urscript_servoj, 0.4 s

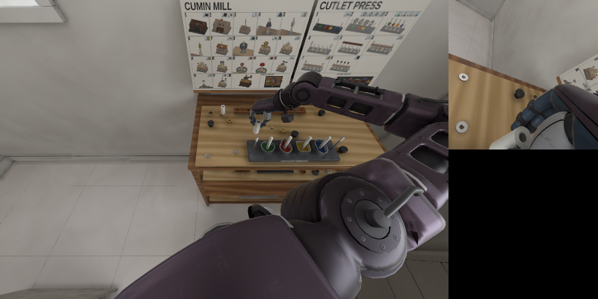R joints 99 99 -107 123 86 -47 -3, 380 -334 195, 1 0 -100, 89 46 1, 15, tips 13 22 105, 20 50 105, 6 49 106, -9 35 47, -18 35 43. Torso joints 761. Base. Head -30 57. Camera 110 -38 609, 47 -27 -84, -50 -87 0
servoj([1.7299, 1.7223, -1.8600, 2.1511, 1.5086, -0.8210, -0.0593])
rq_move(208)
set_thumb([0.013, 0.022, 0.105])
set_index([0.020, 0.050, 0.105])
set_middle([0.006, 0.049, 0.106])
set_ring([-0.009, 0.035, 0.047])
set_little([-0.018, 0.035, 0.043])
set_torso([0.761])
set_base([0.000, 0.000, 0.0000])
set_head([-0.5203, 0.9994])

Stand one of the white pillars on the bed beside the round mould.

servoj([1.7022, 1.7742, -1.8803, 2.1637, 1.5538, -0.7942, -0.1709])
rq_move(254)
set_thumb([0.013, 0.031, 0.103])
set_index([0.019, 0.046, 0.104])
set_middle([0.005, 0.044, 0.104])
set_base([0.000, 0.000, 0.0001])
